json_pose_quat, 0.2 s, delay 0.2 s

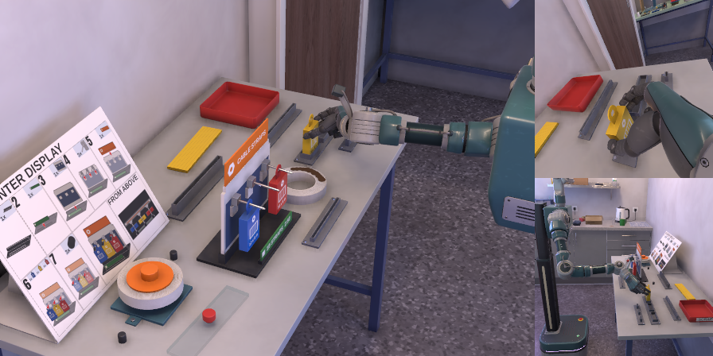R 610 -444 861, 82 -3 -57, -2 -100 2, 61, tips 15 8 124, 24 83 125, 6 84 125, -10 40 66, -22 39 60. Base. Camera -11 1247 1893, 34 -76 -55, -91 -41 0
{"arm": {"position": [0.610, -0.444, 0.861], "rotation": [0.014, 0.886, -0.006, 0.463], "gripper": 0.061, "thumb": [0.015, 0.008, 0.124], "index": [0.024, 0.083, 0.125], "middle": [0.006, 0.084, 0.125], "ring": [-0.010, 0.040, 0.066], "little": [-0.022, 0.039, 0.060]}, "base": [0.000, 0.000, 0.000]}

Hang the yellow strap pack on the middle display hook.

{"arm": {"position": [0.615, -0.445, 0.856], "gripper": 0.040, "thumb": [0.015, 0.017, 0.124], "index": [0.024, 0.077, 0.125], "middle": [0.006, 0.078, 0.125], "ring": [-0.010, 0.040, 0.065], "little": [-0.022, 0.040, 0.059]}}
